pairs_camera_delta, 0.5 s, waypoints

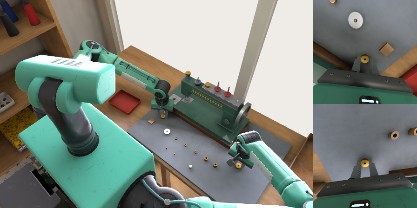R 374 279 1100, 6 64 76, -75 -48 46, 23. L 37 63 1311, 5 64 77, -98 -12 17, 23. Base. Camera 1068, -6 -64 -76

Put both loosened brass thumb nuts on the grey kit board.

R: position x=+0 y=+1 z=+1 rotation rx=+0.1 ry=-0.1 rz=+0.0 grip=+17 | L: position x=+0 y=+0 z=+1 rotation rx=+0.0 ry=-0.1 rz=+0.0 grip=+17 | base forward=+0 left=+0 turn_left=+0.0
